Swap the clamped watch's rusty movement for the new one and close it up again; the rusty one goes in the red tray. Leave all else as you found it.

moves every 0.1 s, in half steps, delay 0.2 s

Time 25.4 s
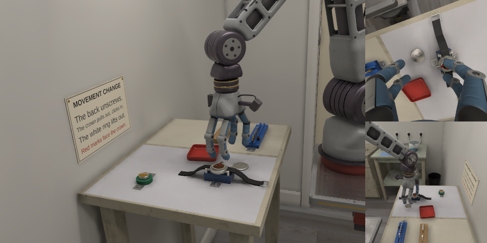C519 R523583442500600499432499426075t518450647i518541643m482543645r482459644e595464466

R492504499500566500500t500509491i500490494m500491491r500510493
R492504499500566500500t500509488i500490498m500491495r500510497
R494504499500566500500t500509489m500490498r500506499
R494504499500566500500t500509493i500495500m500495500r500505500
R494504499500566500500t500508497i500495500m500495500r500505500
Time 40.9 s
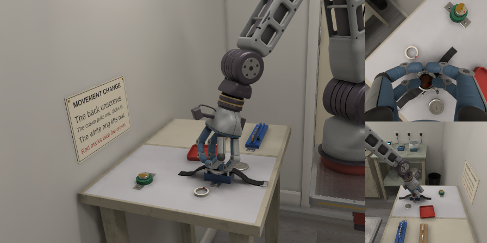C519 R510589429465592485462500592005t519487628i518507627m482519631r482481630e594465464

R500486502
R496476514500498500500
R494474529
R488482559500494500500
R482494584500492500500
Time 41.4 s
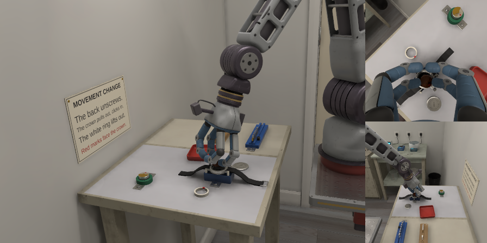C519 R510586431465592485461500592004t519487628i518507627m482518631r482481630e596464465

R480498600500490500500
R480500600500488500500
R483506595500490500500
R485514581502492500500
R491528553502494500500
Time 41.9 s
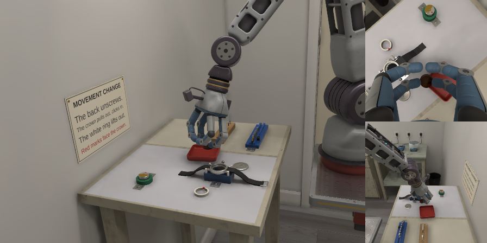C519 R505585454467592481453501588004t519487628i518507627m482518631r482481630e597464471

R495538524
R499528506
hold
R500500500
hold
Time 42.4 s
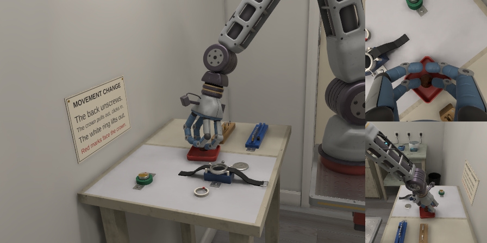C519 R504591463467593481450500587004t519487628i518507627m482518631r482481630e590465474

R500502500
R500510500
R500518500
R500520500
R500516500
R500510500
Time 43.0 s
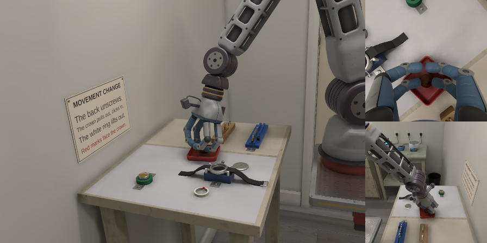C519 R504594463467593481451500587004t519487628i518507627m482518631r482481630e588466474

hold
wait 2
Rt500498501i500504501m500494497r500506497
Rt500494502i500510503m500499499r500501499
Rt500491503i500514504m500503500r500497500
Ri500512503m500504500
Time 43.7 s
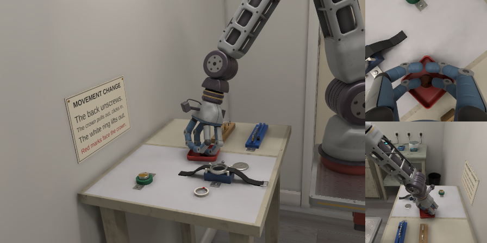C519 R504595463467593481451500587004t519487628i518507627m482518631r482481630e586466474

Rr500496500
Rm500502500r500498500
hold
hold
hold
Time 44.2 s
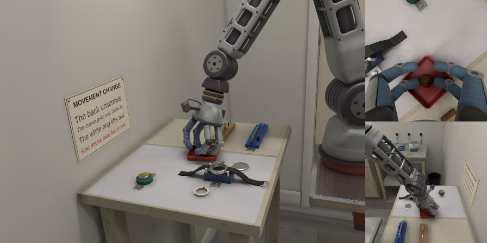C519 R504595463467593481451500587028t519478631i518522631m482522631r482478630e586466474

R498476498t500499500i500501500m500501500r500499500
R489454492500502500500t500495500i500505500m500504500r500496500
R463454473500506500500t500492500i500508500m500508500r500492500
R432472450500508500500t500491500i500509500m500509500r500491500
R416488436500508500500
R410496433500508500500
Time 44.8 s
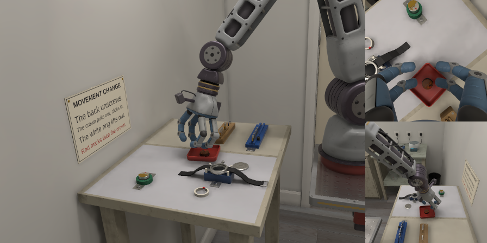C519 R498588460467593482453500588039t519472631i518527631m482527631r482473630e589465473

R406500431500508500500
R406500431500508502500
R410500433500510502500
R418502438500508502500
R440516453500506500500
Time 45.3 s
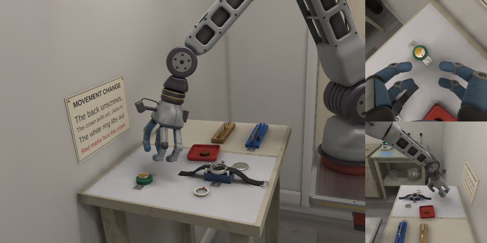C519 R474587442466593485460500592048t519467631i518532631m482532631r482468630e572472466

R463528473
R485520488
R494508497
R500500502
hold
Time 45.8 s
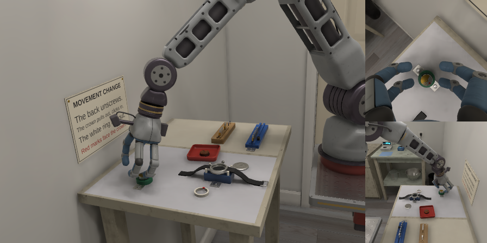C519 R463590433465593486463500593048t519467631i518532631m482532631r482468630e560479460

hold
hold
R502506498500496500500t500503500i500497500m500496500r500504500
R502514498500492502500t500507500i500493500m500493500r500507500
R500514498500492502500t500510500i500490500m500490500r500510500
R500510500500496500500t500510500i500489500m500489500r500511500
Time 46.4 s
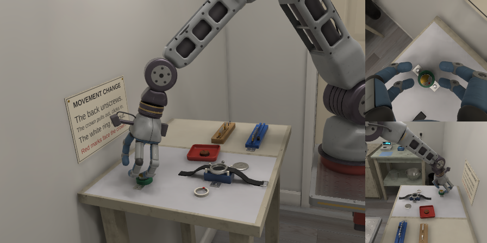C519 R463591433465593486462500593048t519468631i518532631m482532631r482468630e560479460

Rt500510500i500488500m500488500r500512500
Rt500508500i500495500m500495500r500507500
Rt500506500i500495500m500495500r500502500
Rt500494500i500498499m500497499r500502499
Rt500494498i500495497m500494497r500505497
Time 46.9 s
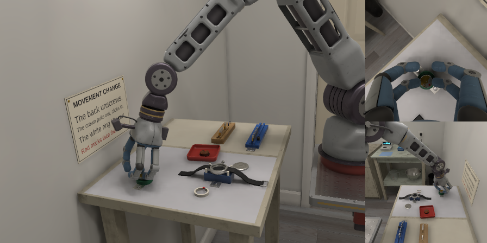C519 R463593433465592485459500591018t519483631i518517631m482519631r482481631e559480460

Rr500506497
Rm500494497
Rt500501499i500498499m500493496r500507497
Ri500498499m500492496r500508496
Rt500502500i500497499m500491496r500509496
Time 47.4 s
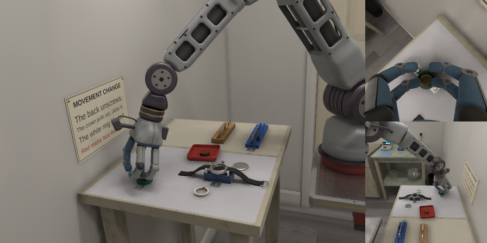C519 R463593433465592485459500591018t519479629i518512628m482518631r482481631e559480460

Rt500502500
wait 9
R502478500
R510458499
R541454495500498500500
R572466492
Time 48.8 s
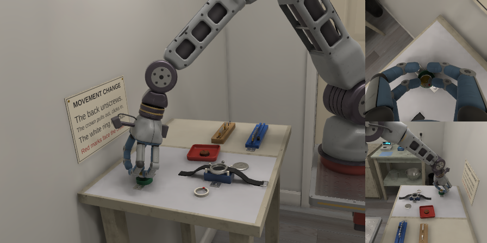C519 R464590433465592485459500591012t519481629i518509627m482518631r482481631e560479460

R596480491500498500500
R604494492500496500500
R608500490
R608500490500496498500
R604498490
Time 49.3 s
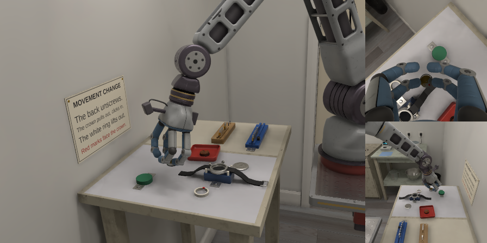C519 R485584431465592484457500590012t519481629i518509627m482518631r482481631e577470462

R598502491500498498500
R573512494500498500500
R545520496
R518516498
R506506499
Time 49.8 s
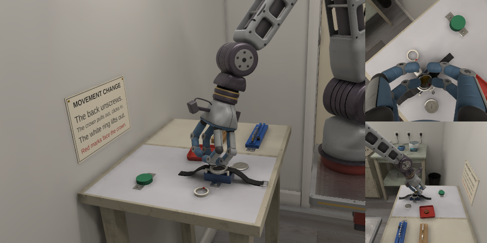C519 R509586429465592483455499589012t519481629i518509627m482518631r482481631e595464465

hold
hold
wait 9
R500502500
R500504500500498500500
R500508500
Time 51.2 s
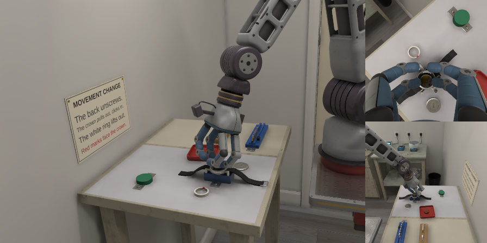C519 R510587429466592483455500589012t519481629i518509627m482518631r482481631e595464465

R502508500
R502508500
R500508500
R500508500
hold
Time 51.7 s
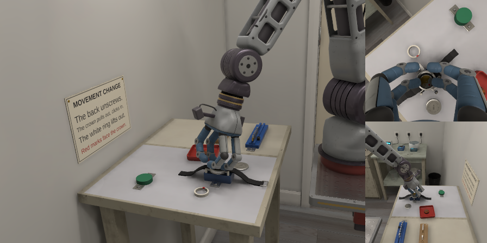C519 R511589429466592483454500589012t519481629i518509627m482518631r482481631e594465464

R500500500m500491496
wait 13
Rt500499500i500502500m500493496r500507496
Rt500498501i500507502m500498498r500502498
Rt500497502i500512504m500503500r500498500
Ri500511503m500504500r500497500
Rr500496501
hold
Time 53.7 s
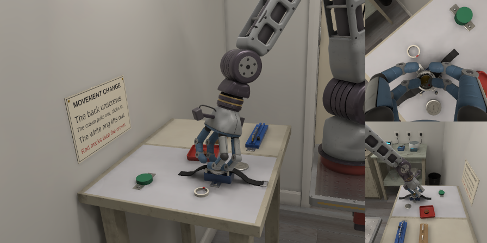C519 R511589429466592483454500589019t519480630i518515629m482518630r482481630e594465464

Rr500499500
Rr500499500
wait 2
R493486491t500499500i500501500m500501500r500499500
R485474480500502500500t500496500i500504500m500505500r500496500
R465478457500506500500t500492500i500508500m500508500r500492500
